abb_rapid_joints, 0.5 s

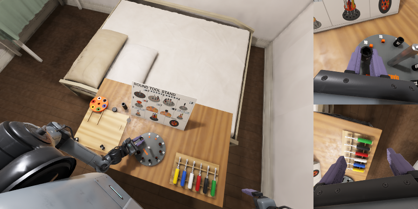R joints 78 82 -108 123 -65 -17 -8, 300 -400 318, 0 0 -100, -71 -71 0, 94. L joints -6 35 -88 76 59 -10 -134, 227 189 67, 81 -18 -56, -22 -98 0, 24. Torso joints 744. Base. Camera 204 34 1012, 29 22 -93, 61 -79 0
T_ROB_R: MoveAbsJ [78.4,82.4,-107.9,123.2,-65.5,-16.9,-7.5], vmax, fine, tool0;
T_ROB_R: g_MoveTo 94.0;
T_ROB_L: MoveAbsJ [-6.4,34.7,-87.6,76.1,59.2,-9.6,-133.9], vmax, fine, tool0;
T_ROB_L: g_MoveTo 23.8;
Set_torso [744.5];
Set_base [0.0,0.0,0.0];

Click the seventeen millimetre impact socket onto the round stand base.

T_ROB_R: MoveAbsJ [78.4,82.4,-107.9,123.2,-65.4,-16.8,-7.6], vmax, fine, tool0;
T_ROB_L: MoveAbsJ [-6.1,32.4,-87.3,71.1,58.8,-6.8,-132.2], vmax, fine, tool0;
T_ROB_L: g_MoveTo 0.0;
